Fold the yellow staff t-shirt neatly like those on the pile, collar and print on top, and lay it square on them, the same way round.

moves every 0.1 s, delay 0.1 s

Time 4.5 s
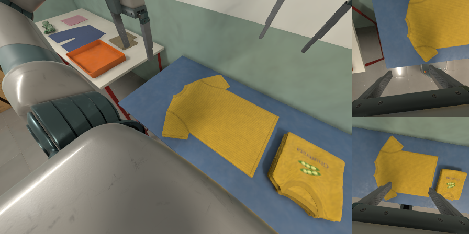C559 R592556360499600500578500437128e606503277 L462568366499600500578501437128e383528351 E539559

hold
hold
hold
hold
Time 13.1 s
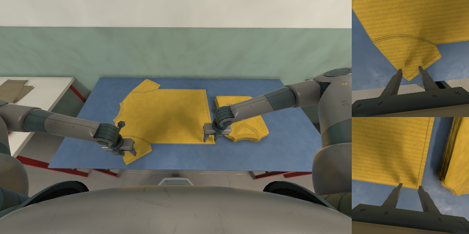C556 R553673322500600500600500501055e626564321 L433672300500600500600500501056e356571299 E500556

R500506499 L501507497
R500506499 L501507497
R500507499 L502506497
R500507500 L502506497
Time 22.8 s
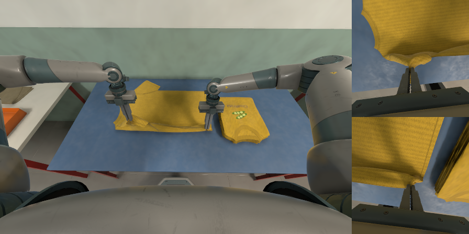C556 R548663338500594465600501501003e615559328 L435641339500597477600500501005e366547313 E500556

R500499484 L500499484 B512500500
R500499483 L500499483 B513500500
R500499482 L501499481 B513500500
R500499480 L501499480 B514500500
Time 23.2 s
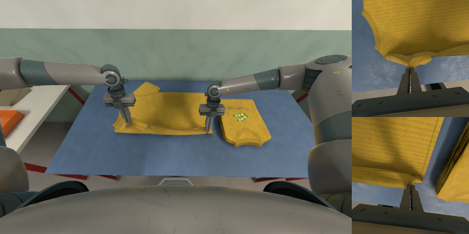C556 R548663333500594465600501501003e617558327 L435641335500597478600500501005e364548311 E500556

R500499479 L501499478 B515500500
R501499478 L500499478 B516500500
R501499478499500500500 L500499478 B516500500
R501499477 L500499477e496499495 B517500500
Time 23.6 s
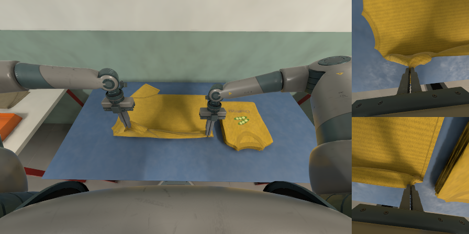C556 R548663327500594465600501501003e619558326 L435641328500597478600500501005e362548309 E500556

R500499477e503500498 L500499476e497498495 B517500500
R500499477e504498498 L500499477 B517500500
R500499477 L501499477 B516500500
R500499477 L501499477 B516500500
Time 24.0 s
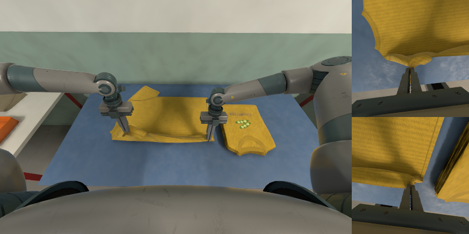C556 R548662320500593464600501501003e620558325 L435640321500597478600500501005e360547306 E500556

R500500477 L501499478 B516500500
R501500479 L500499479 B515500500
R501500480 L500499480 B514500500
R501499481 L500499481 B513500500
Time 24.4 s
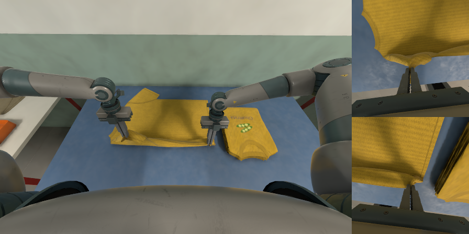C556 R548662313500593464600501501003e622558324 L435641314500597478600500501005e358548305 E500556

R500499482 L501499482 B512500500
R500499484 L501499483 B511500500
R500499485 L500499485 B510500500
R500499487 L500499487 B508500500
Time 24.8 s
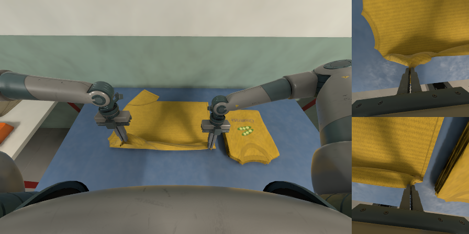C556 R548662308500593464600500501003e623559323 L435641309500597478600500501005e357548303 E500556

R500499489 L500499489 B507500500
R500499491 L501499491 B505500500
R500499493 L501499493 B504500500
hold
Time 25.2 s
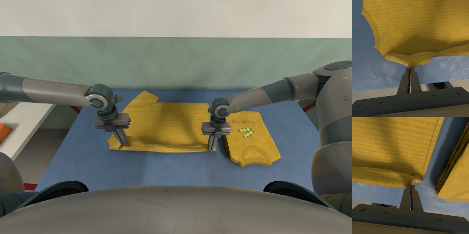C556 R548662305500593464600501501003e623560323 L435641306500597477600500501005e356549303 E500556

L500499497
hold
hold
hold
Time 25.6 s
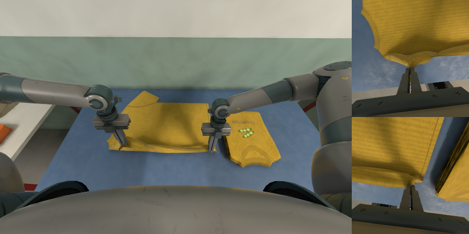C556 R548662304500593464600501501003e623560323 L435640305500597477600500501005e356549303 E500556

R501500499
hold
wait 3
R500499501498500500500 L500500503498500500500
R500499503497500500500 L500501507497500500500
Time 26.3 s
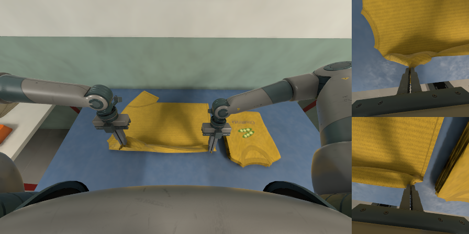C556 R548662304500593464600501501003e624560323 L435640305500597477600500501005e356549303 E500556

R500500505495500500500 L500502511495500500500
R500500507493500500500 L501502513493500500500
R500500508492500500500 L501503516492500500500
R500500509490500499500 L501505520490500500500
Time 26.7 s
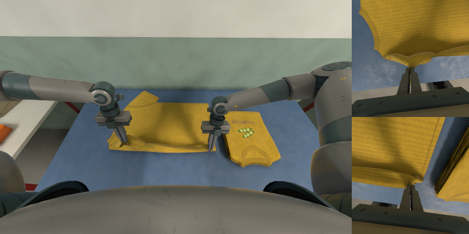C556 R548662306500591458600501501003e623560324 L435641309500596471600500501005e357549305 E500556

R500501511488500499500 L500508523488500500500
R500502513486500500500 L500510526486500500500
R500503514484500500500 L500513529485501499500
R500504515483500500500 L500516531484501499500
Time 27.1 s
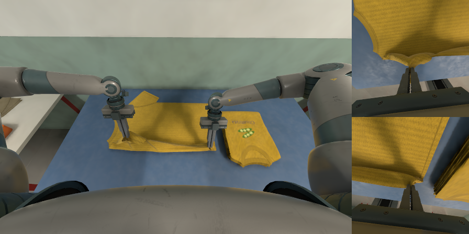C556 R548663310500584446600500501003e619563326 L435644316500591458600500501005e362551310 E500556

R500505515482500500500 L501520532483500500500
R500507515481500500500 L501524532482500500500e542525533
R500508515481500500500 L501526531482500500500
R500509514481500500500 L500527530483500500500
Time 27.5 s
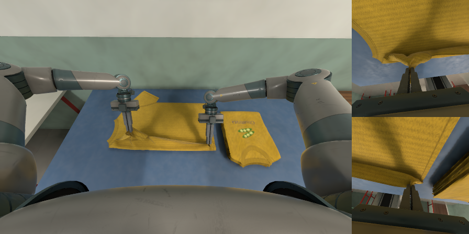C556 R548665315500571430600500501003e613570329 L435651327500580440600500500005e372558319 E500556

R500510512482500500500 L500527527484500500500
R500509511484500500500 L500525524486500500500
R500508509486500500500 L500523520488500501500
R500508508488500500500 L500521517490501501500
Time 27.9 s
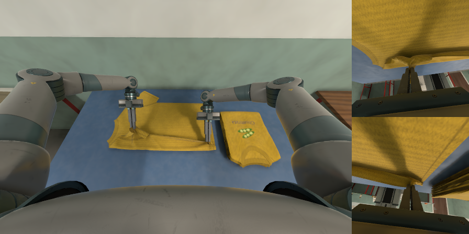C556 R548669319500555417600500500003e602580331 L435660336501568426600499501005e387569327 E500556

R500507506489500500500 L500518514491501501500
R500506505491500500500 L500516511492501500500
R500505503493500500500 L500513509494500500500
R500504502495500500500 L500511507495500500500
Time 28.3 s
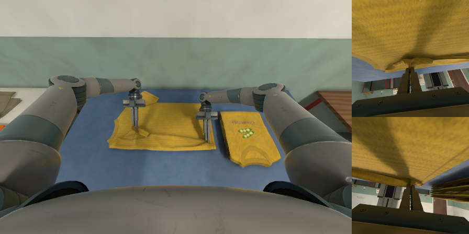C556 R548671322500545411600500500003e593587331 L435666341500559419600500500005e399579331 E500556

L500507504
R500500500498500500500
hold
hold
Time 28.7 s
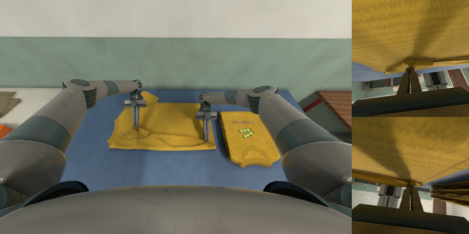C556 R548672322500541409600500500003e590591331 L435669343500556417600500501005e406584332 E500556

hold
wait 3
L500498498
hold
hold
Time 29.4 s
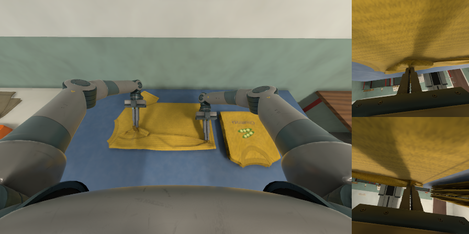C556 R548672322500541409600500500003e589591331 L435669343500556417600500500005e406584332 E500556

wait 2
R500500501 L500500501
R501500503 L500501503
R501501506 L500503507
R502501509 L500504511
